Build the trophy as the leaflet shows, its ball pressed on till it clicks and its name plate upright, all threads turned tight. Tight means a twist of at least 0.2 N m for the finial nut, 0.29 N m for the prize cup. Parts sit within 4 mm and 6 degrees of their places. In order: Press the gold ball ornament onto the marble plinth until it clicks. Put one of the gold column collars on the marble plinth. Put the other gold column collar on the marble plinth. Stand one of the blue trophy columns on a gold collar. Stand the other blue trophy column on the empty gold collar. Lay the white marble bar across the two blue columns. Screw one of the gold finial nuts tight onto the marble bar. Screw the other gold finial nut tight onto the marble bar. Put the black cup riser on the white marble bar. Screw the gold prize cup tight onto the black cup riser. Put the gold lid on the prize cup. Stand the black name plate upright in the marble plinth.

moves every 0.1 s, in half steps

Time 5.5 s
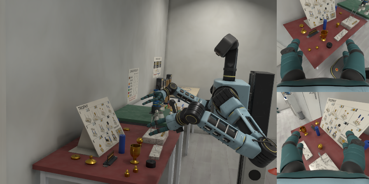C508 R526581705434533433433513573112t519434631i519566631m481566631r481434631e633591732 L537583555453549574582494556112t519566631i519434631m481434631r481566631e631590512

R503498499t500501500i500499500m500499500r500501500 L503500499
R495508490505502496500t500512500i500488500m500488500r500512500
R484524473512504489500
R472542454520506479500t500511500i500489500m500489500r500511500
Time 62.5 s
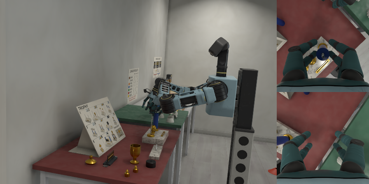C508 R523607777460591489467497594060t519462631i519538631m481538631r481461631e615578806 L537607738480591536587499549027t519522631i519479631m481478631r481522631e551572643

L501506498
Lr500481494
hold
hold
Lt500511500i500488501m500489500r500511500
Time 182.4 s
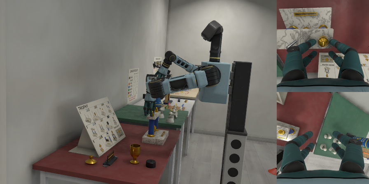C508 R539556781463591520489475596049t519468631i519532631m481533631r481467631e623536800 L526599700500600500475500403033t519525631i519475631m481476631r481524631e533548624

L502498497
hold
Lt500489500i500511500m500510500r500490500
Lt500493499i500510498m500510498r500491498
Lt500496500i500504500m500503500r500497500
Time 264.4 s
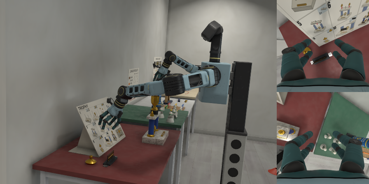C508 R538556781463591520489475596049t519468631i519532631m481533631r481467631e623536800 L465606625455588516562517577058t519537631i519463631m481463631r481537631e548537571

L443566391515442507500
L444564390516440508500
L444562392520438510500
L447560399521438511500
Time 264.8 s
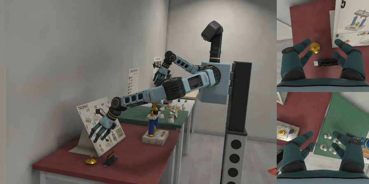C508 R538556780463591520489475596049t519468631i519532631m481533631r481467631e623536800 L455618606448585508531510595058t519537631i519463631m481463631r481537631e548542571

L457552421520444513500
L471542449517456511500
L485526474512472507500
hold
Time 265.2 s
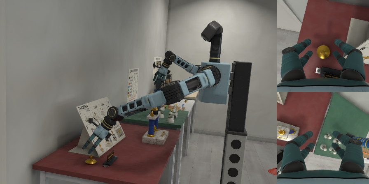C508 R538556780463591520489474596049t519468631i519532631m481533631r481467631e623536800 L449626595442581501503500600058t519537631i519463631m481463631r481537631e547547574

hold
L502498501499498502500
hold
hold
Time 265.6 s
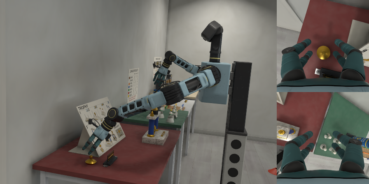C508 R538556780463591520489474596049t519468631i519532631m481533631r481467631e623536800 L449626594441581500501500600058t519537631i519463631m481463631r481537631e547547575

hold
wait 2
L501498503
hold
L502498504
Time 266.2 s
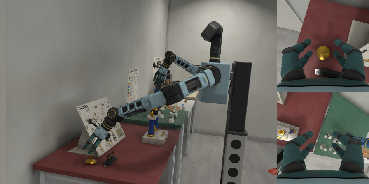C508 R538556780463591520489474596049t519468631i519532631m481533631r481467631e623536800 L449626595441581500501500600058t519537631i519463631m481463631r481537631e547547575

hold
hold
hold
L502504501t500495500i500505500m500505500r500495500
L502508501
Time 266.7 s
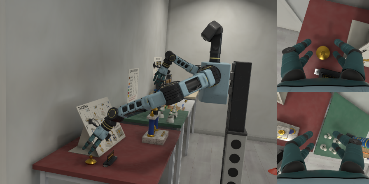C508 R538556780463591520489474596049t519468631i519532631m481533631r481467631e623536800 L449626595441581500501500600054t519535631i519464631m481464631r481535631e547547575

L503516502t500495500i500505500m500505500r500495500
L503522502t500495500i500505500m500505500r500495500
L504528500t500495500i500505500m500505500r500495500
L503530499i500505500m500505500r500495500
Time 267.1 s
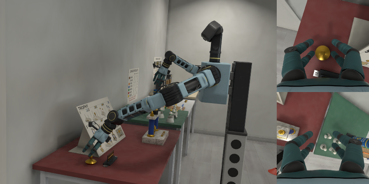C508 R538556780463591520489474596049t519468631i519532631m481533631r481467631e623536800 L449631595441581500501500600043t519529631i519470631m481470631r481530631e546549576

L503528499t500494499i500509499m500509499r500491499
L502522501t500499500i500502500m500502500r500498500
hold
L503506499
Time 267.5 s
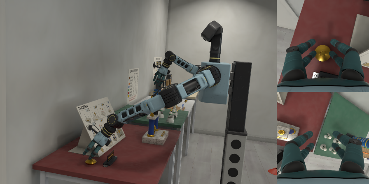C508 R538556780463591520489474596049t519468631i519532631m481533631r481467631e623536800 L449634595441581500501500600037t519527631i519474631m481473631r481526631e546551579

hold
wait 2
Lm500507500r500492500
Lm500507502r500493502
Lm500507502r500493502
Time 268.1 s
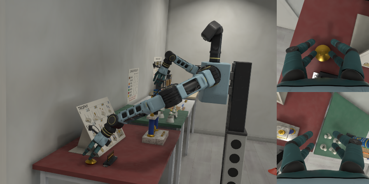C508 R538556780463591520489474596049t519468631i519532631m481533631r481467631e623536800 L449635595441581500501500600038t519527631i519473631m481477631r481522631e546552579

Lm500508501r500492501
Lm500511499r500490499
Lm500510499r500490499
Lm500507499
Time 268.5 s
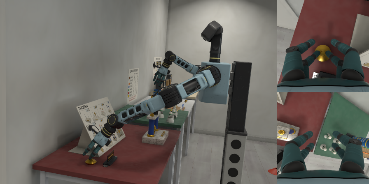C508 R538556780463591520489474596049t519468631i519532631m481533631r481467631e623536800 L449635595441581500501500600038t519527631i519473631m481485632r481514632e546552579

Lm500509498r500492498
Lm500513496r500488496
Lm500515494r500485495
Lm500515494r500485494
Lm500515494r500485494
hold
L502496501
L502486501
L503472502500502500500
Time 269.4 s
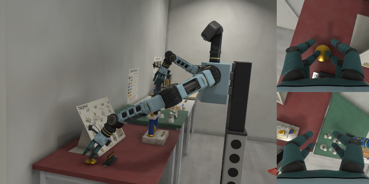C508 R538556780463591520489474596049t519468631i519532631m481533631r481467631e623536800 L449634595441581500501500600038t519527631i519473631m481487633r481513633e546551578

L509454508500508500500
L513440520500514500500
L526428545500522500500
L539422569501526498500e517458466
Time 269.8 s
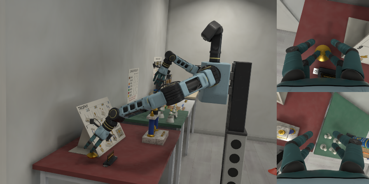C508 R538556780463591520489474596049t519468631i519532631m481533631r481467631e623536800 L451625599441581504507500600038t519527631i519473631m481487633r481513633e548547573

L550418586501528498500
L556420596501528498500
L559422598501526498500
L559424598501526498500
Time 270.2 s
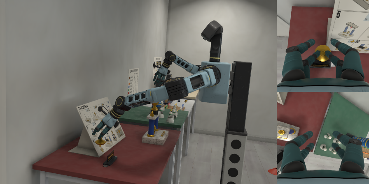C508 R538556780463591520489475596049t519468631i519532631m481533631r481467631e623536800 L459611615443581514523500597038t519527631i519473631m481487633r481513633e551540568

L558424597500524500500
L559424598500524500500
L559424598501524498500
L562424597499524497500
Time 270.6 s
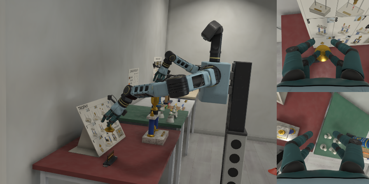C508 R538556780463591520489475596049t519468631i519532631m481533631r481467631e623536800 L469598632445581521536500593038t519527631i519473631m481487633r481513633e552537567

L562426597499524497500
L562426597501524498500e481482516
L564426598501524498500e475476522
L565426597500524500500e473476525
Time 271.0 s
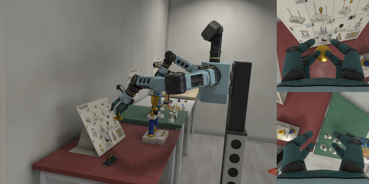C508 R538556781463591520489474596049t519468631i519532631m481533631r481467631e623536800 L479586649449581528549500587038t519527631i519473631m481487633r481513633e549534569

Re500500500 L566426595500526500500
L567426596500526500500e469480535
Re498494499 L567428596501526498500
L569430594501524498500
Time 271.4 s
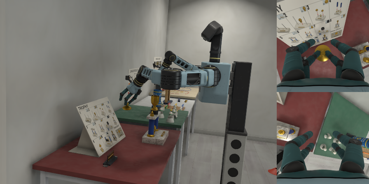C508 R539556781463591520489474596049t519468631i519532631m481533631r481467631e622537800 L490573666454581535561500579038t519527631i519473631m481487633r481513633e544530575

L570430595501526498500
L571434594500526500500
L573438595500528500500
L576440594502530501500
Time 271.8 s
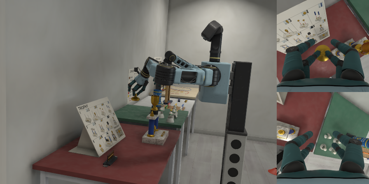C508 R538556781463591520489474596049t519468631i519532631m481533631r481467631e623536800 L502562683460582542573500569038t519527631i519473631m481487633r481513633e537526585

L579446596503530499500
L582454596503532499500
L585466598501532498500
L585476598502534501500
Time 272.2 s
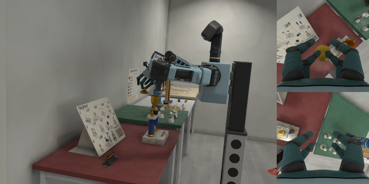C508 R539556781463591520489474596049t519468631i519532631m481533631r481467631e623536800 L515553700469581549584500554038t519527631i519473631m481487633r481513633e532522598

L587494594502536501500
L584508588502536501500
L572518570502530501500
L555522551503524499500
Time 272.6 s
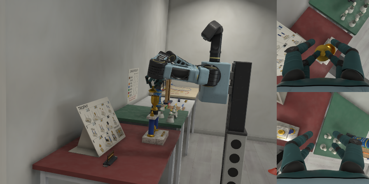C508 R539556781463591520489475596049t519468631i519532631m481533631r481467631e623536800 L529554716479581554593500536038t519527631i519473631m481487633r481513633e530522612

L533516527
L515508509
hold
hold
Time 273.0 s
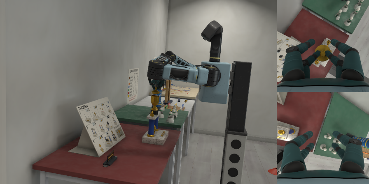C508 R538556781463591520489475596049t519468631i519532631m481533631r481467631e623536800 L533556720482581556595500530038t519527631i519473631m481487633r481513633e529523615

hold
hold
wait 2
L501500494
hold
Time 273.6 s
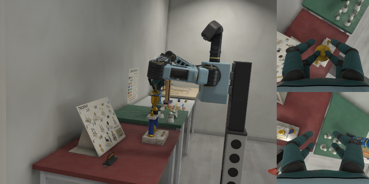C508 R539556781463591520489475596049t519468631i519532631m481533631r481467631e623536800 L533556720482581556595500531038t519527631i519473631m481487633r481513633e529523615

hold
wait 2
L502502497
L502508497
L502510497
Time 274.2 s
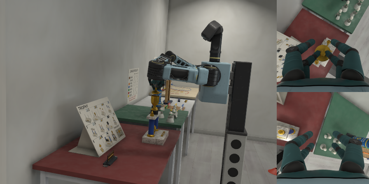C508 R539556781463591520489475596049t519468631i519532631m481533631r481467631e623536800 L533557720482581556595500531038t519527631i519473631m481487633r481513633e529524614

L502512497
L502512497
L502512497
L502510497
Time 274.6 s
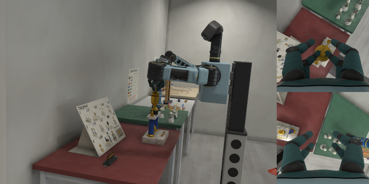C508 R538556781463591520489475596049t519468631i519532631m481533631r481467631e623536800 L533559720482581556595500531038t519527631i519473631m481487633r481513633e529525614

L502512497
L501514498
L501514498
L501510498
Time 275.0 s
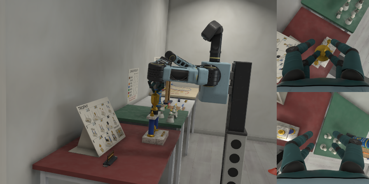C508 R539556781463591520489475596049t519468631i519532631m481533631r481467631e623536800 L533561720482581556595500530038t519527631i519473631m481487633r481513633e529526614

hold
hold
hold
Lt500495500i500505500m500492500r500508500
L502500497
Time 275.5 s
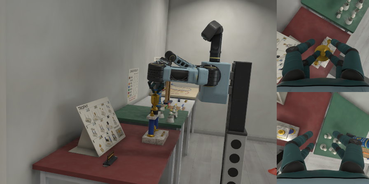C508 R539556781463591520489475596049t519468631i519532631m481533631r481467631e623536800 L533562720482581556595500530037t519527631i519473631m481486633r481514633e529526614

Li500504500m500492499r500508499
Lm500492499r500508499
Lm500496499r500504499
Lm500499499r500501499
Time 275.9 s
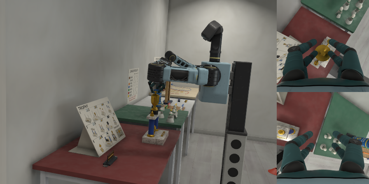C508 R539556781463591520489475596049t519468631i519532631m481533631r481467631e623536800 L533562720482581556595500530029t519522631i519477631m481477632r481523632e529526614

hold
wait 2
L505486489t500512500i500489500m500488500r500512500
L507472478500498500500t500524500i500477500m500476500r500524500
L508464465500486493500t500534500i500466500m500466500r500534500
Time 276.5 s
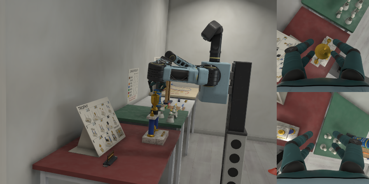C508 R538556781463591520489475596049t519468631i519532631m481533631r481467631e623536800 L534560718482581556595499531057t519538632i519465632m481464632r481536632e529525613

L501466453502468482500t500527500i500472500m500472500r500528500
L487488431503440469500m500482499r500518499
L470512408505418458500i500492499
L456534393506408457500t500501499
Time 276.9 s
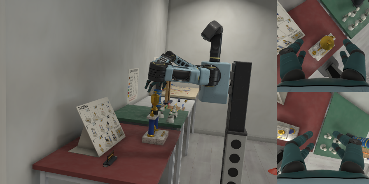C508 R539556781463591520489475596049t519468631i519532631m481533631r481467631e623536800 L531558706478583551576482562101t519559632i519442631m481442631r481558631e530525605

L449546388508406458500
L445554388508408460500
L444558390510408461500e533526412
L443562394511406464500e536526419
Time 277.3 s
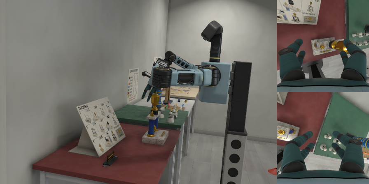C508 R539556781463591520489475596049t519468631i519532631m481533631r481467631e623536800 L522568687473586543526464590101t519559631i519441631m481441631r481559631e535530589

L442566396512404465500e539524425
L442570400516400467500
L441574402517396468500
L441576405521394470500
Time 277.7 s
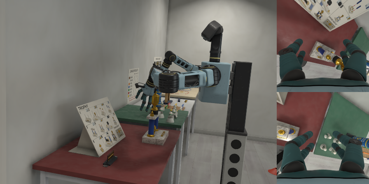C508 R539556781463591520489475596049t519468631i519532631m481533631r481467631e623536800 L511580669467588533464456582101t519559631i519441631m481441631r481559631e542535577

L442578408523392470500
L445580407525390471500
L445580407527388472500
L448580406529388473500
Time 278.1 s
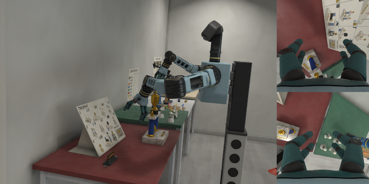C508 R538556781463591520489475596049t519468631i519532631m481533631r481467631e623536800 L501594653464590525416457534101t519559631i519441631m481441631r481559631e549539570

L449578405531388477500e531512472
L452576402530392479500
L455574399529396480500
L457570395529402483500
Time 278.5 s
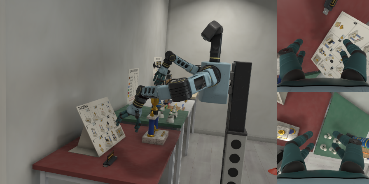C508 R538556781463591520489475596049t519468631i519532631m481533631r481467631e623536800 L493607636463591518410470468101t519559631i519441631m481441631r481559631e555541565

L459568392528406485500
L460566390527410486500
L463566390526412485500
L463566392526416488500
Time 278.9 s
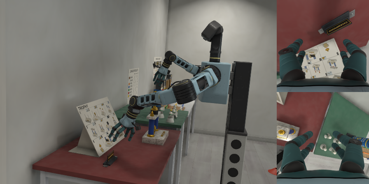C508 R538556780463591520489475596049t519468631i519532631m481533631r481467631e623536800 L486619617463592513439486422101t519559631i519441631m481441631r481559631e559543562

L466562399525420490500
L476552421520432491500
L485540448516448493500
L493522474508470498500
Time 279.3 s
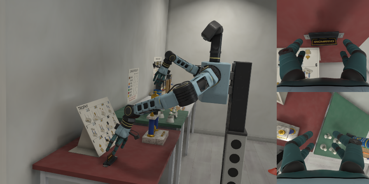C508 R538556780463591520489474596049t519468631i519532631m481533631r481467631e623536800 L481628604464593510473500404101t519559631i519441631m481441631r481559631e561545562

L497510489503486499500
hold
hold
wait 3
L502498504
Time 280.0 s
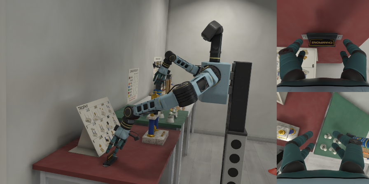C508 R538556780463591520489474596049t519468631i519532631m481533631r481467631e623536800 L481629603463593509477500403101t519559631i519441631m481441631r481559631e560546562

hold
hold
hold
hold
L502512501501500503500
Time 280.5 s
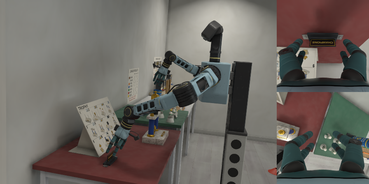C508 R538556780463591520489474596049t519468631i519532631m481533631r481467631e623536800 L481629604463593509476500403101t519559631i519441631m481441631r481559631e560546562

L502524501502500504500e494504506
L502536501
L502536501501500503500
L503532499
